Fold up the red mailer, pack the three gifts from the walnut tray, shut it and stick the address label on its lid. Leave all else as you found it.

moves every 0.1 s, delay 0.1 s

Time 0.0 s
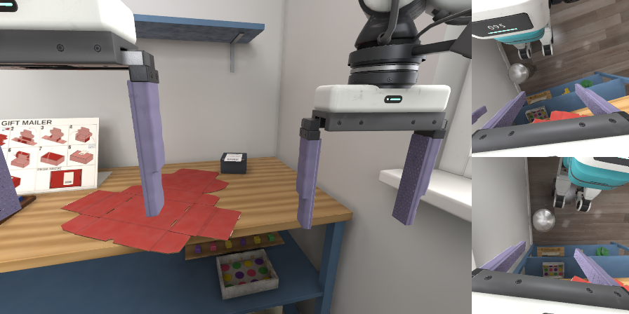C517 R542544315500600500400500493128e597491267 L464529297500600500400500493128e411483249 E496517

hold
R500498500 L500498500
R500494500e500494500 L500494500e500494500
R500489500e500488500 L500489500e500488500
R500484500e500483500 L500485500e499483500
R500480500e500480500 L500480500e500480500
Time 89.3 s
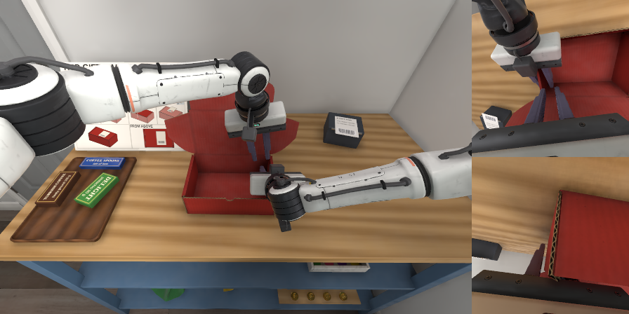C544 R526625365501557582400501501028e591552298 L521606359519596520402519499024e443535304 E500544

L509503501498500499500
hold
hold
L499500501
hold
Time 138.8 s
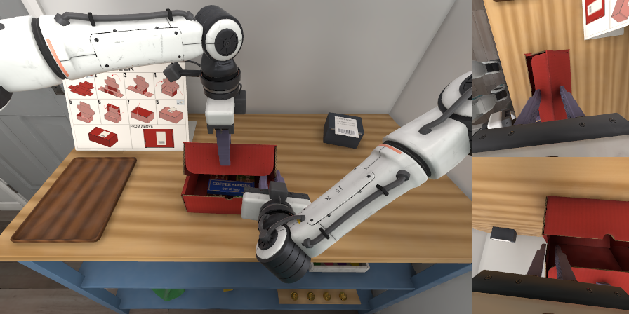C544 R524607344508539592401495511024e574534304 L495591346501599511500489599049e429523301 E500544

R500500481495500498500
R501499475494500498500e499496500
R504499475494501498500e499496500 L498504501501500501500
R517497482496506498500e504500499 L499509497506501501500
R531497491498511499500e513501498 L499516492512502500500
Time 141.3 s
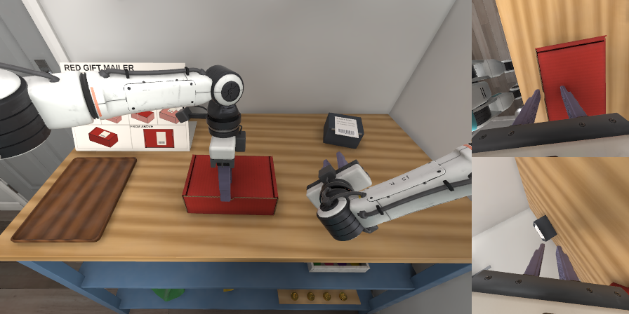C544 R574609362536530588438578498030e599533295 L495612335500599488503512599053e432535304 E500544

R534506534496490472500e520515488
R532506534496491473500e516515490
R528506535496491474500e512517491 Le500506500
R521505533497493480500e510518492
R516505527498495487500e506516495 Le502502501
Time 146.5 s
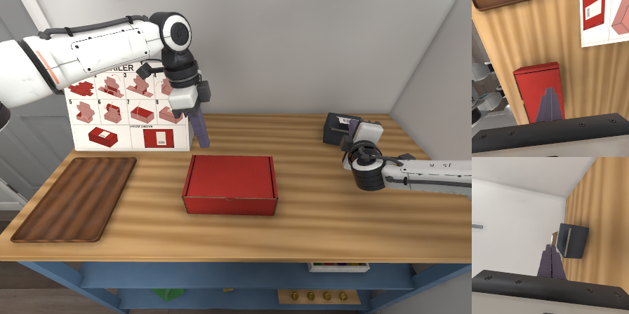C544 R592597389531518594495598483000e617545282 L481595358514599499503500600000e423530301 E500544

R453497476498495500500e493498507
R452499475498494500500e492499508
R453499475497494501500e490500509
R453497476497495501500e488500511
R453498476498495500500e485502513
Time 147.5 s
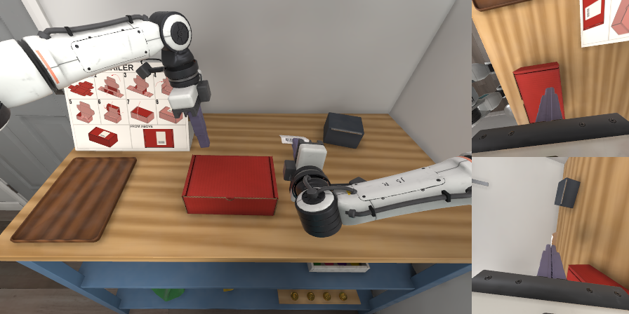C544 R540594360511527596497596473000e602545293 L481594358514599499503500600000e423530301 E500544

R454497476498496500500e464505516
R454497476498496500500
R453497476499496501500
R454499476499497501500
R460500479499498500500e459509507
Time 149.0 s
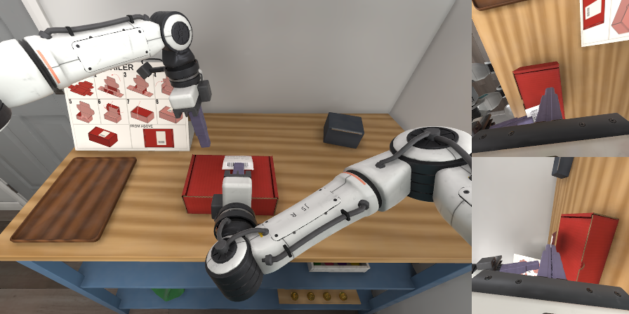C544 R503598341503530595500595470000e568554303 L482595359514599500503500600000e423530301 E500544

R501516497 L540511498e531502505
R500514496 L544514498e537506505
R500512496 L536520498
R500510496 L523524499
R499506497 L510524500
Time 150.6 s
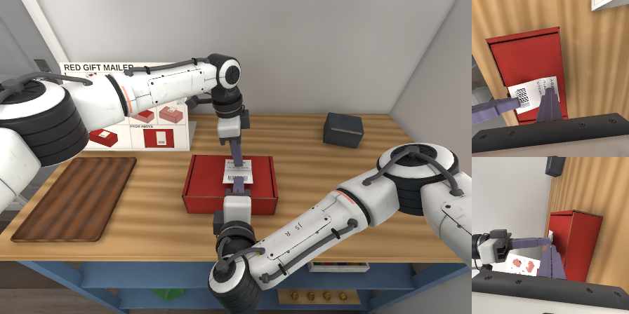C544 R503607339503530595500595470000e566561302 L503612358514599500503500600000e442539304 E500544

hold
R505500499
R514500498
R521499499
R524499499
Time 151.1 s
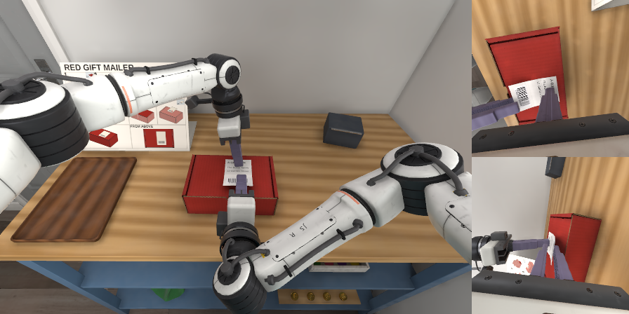C544 R506607338503530595500595470016e569561302 L503612358514599500503500600000e442539305 E500544

R525499498499500500500e522492498
R526498498e524489498
R531497499497501500500e531488495 L500502500
R538493500494501500500e542480491 L500494499
R543491499493500500500e550475485 L499489492
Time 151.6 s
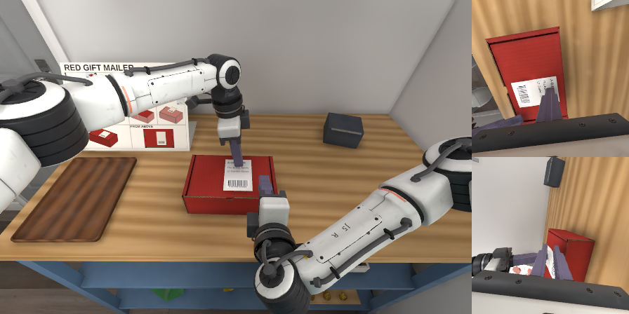C544 R521605336503533595499595467016e583556300 L503612358514599500503500600000e442539304 E500544

R544489498492500500500e554472478 L499490481
R541490498492500500500e548474473 L499498477
R534491499494501500500e541478474 L499505482
R523495499496501500500e528488480 L500510489
R510498500e513494491 L500513496
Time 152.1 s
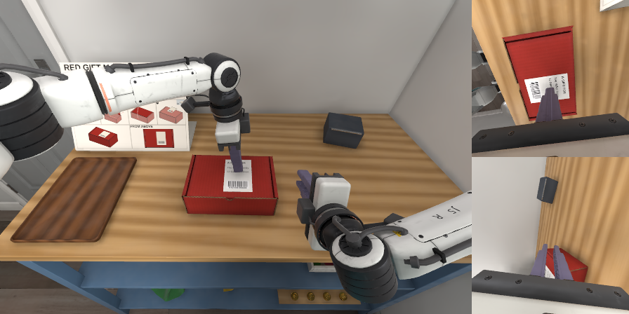C544 R543600336503545589499589455016e610542288 L503610349514599500503500600000e434537304 E500544

R502500501500500500500 L500505499
L500492499
L500488492e493489498
L499491480
L499499477
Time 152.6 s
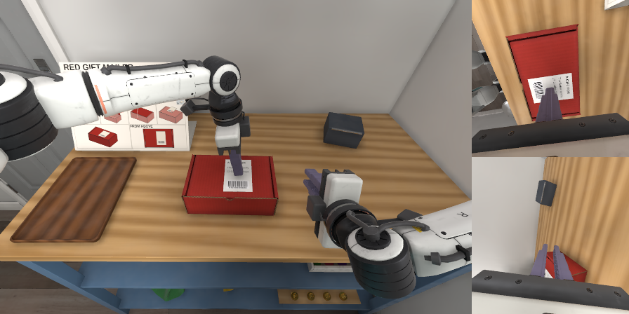C544 R546599336503547588499588453016e613541285 L503609346514599500503500600000e432536303 E500544

L499506483
R500500500 L499510490
L500513495
L500511499
hold
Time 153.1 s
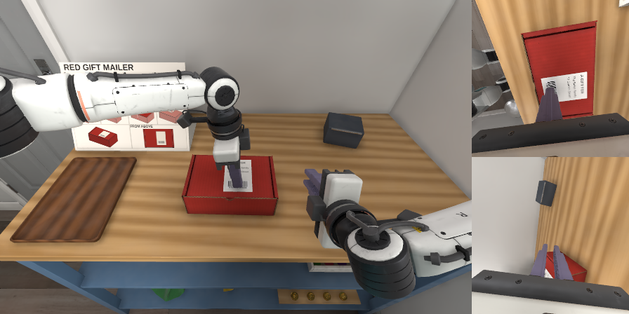C544 R546599335503547588499588453016e613541285 L503612338514599500503500600000e428536303 E500544

hold
hold
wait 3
R501500502
hold
hold
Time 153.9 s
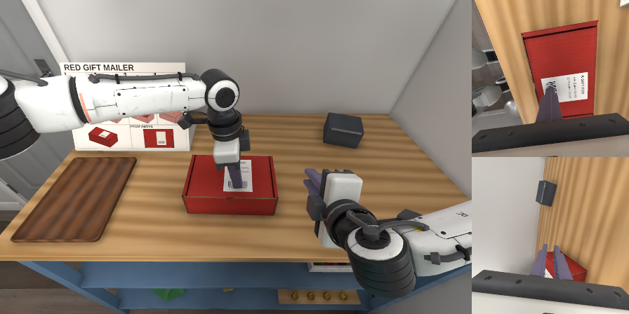C544 R546599336503546589499589454016e613541285 L503612339514599500503500600000e428536303 E500544

R500501501
hold
R500501500500500500524 L500504500500500500540
L500494500
L499482500500499500500
L494472499500497500500e493482497
R500499500 L485471496499495501500
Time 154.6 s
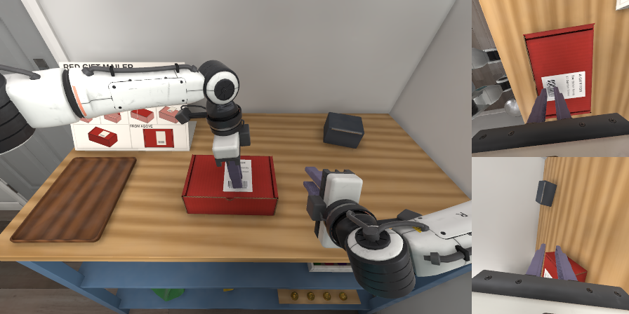C544 R546599336503546589499589454037e613541285 L502607338514599500502500600029e427534303 E500544

L471478493499490503500
L458485489499486504500
L452488487499484504500
L451489487498483505500e465489484
L452490487498483505500e467488482
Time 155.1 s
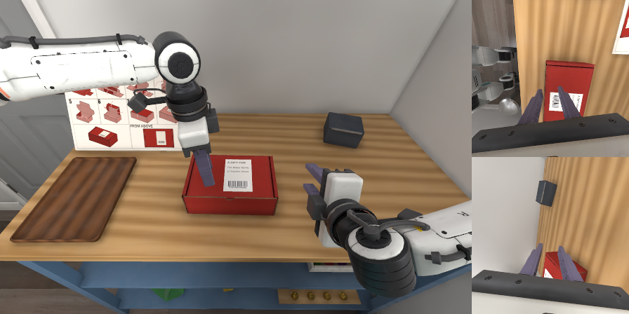C544 R546599336503546589499589454040e614540285 L482597333508600502478500598040e413526297 E500544

L453490487498483505500e469490481
L458491488498485504500e475493483
L467492490499489504500
L481496494499494503500
L494499499499498501500
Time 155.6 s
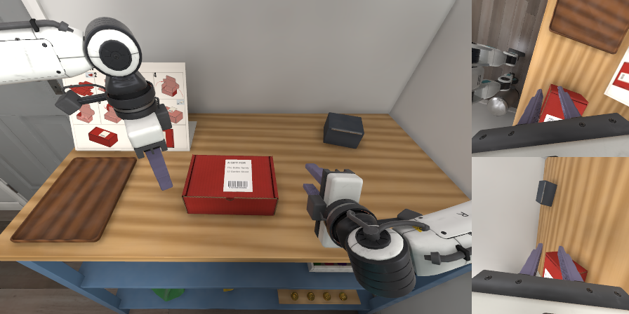C544 R546599336503546589499589454040e614541285 L460592327500600501453499588040e397522287 E500544

hold
hold
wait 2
L500500500
R499500499
hold
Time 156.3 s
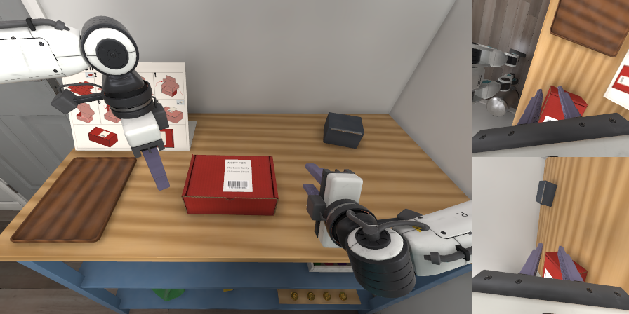C544 R546599336503546589499589454040e613541285 L460592327500600500452500588040e396522287 E500544

hold
hold
hold
hold
hold
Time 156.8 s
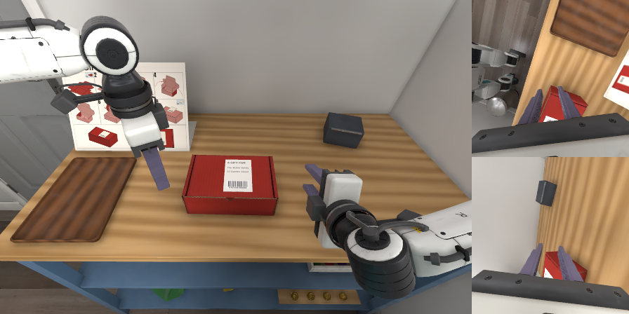C544 R545599336503546589499589454040e613541285 L460592327500600500452500588040e396522287 E500544

hold
hold
hold
hold
hold
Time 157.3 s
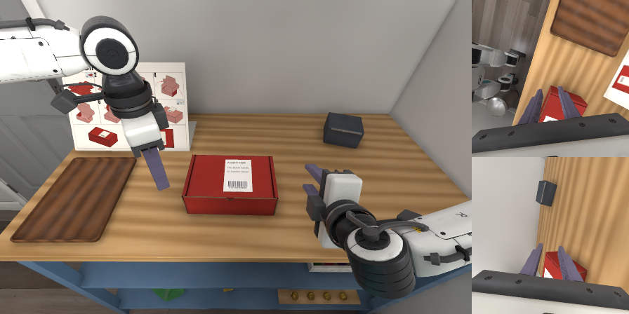C544 R545599336503546589499589454040e613541285 L460592327500600500452500588040e396522287 E500544

done
